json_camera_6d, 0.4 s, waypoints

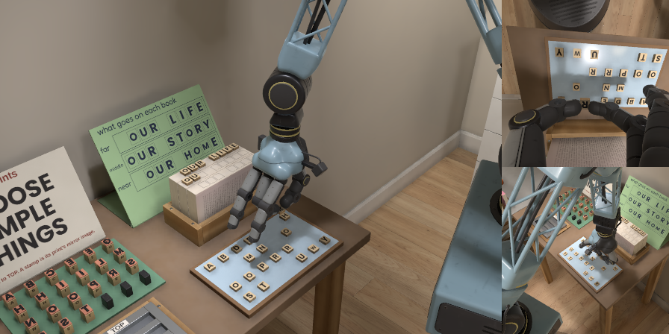R 60 89 1192, -3 86 51, -71 34 -62, 10, tips 0 -18 158, 30 106 171, 0 15 160, -30 106 171. Camera 1608, -2 -83 -56
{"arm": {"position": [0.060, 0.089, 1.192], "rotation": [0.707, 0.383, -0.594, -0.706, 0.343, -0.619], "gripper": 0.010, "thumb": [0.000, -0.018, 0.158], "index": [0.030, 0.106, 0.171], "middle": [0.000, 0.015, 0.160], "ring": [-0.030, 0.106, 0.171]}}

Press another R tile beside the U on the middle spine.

{"arm": {"position": [-0.045, 0.006, 1.192], "rotation": [0.708, 0.378, -0.597, -0.704, 0.308, -0.640], "gripper": 0.000, "thumb": [0.000, -0.017, 0.157], "index": [0.030, 0.105, 0.171], "middle": [0.000, 0.012, 0.158], "ring": [-0.030, 0.106, 0.171]}}
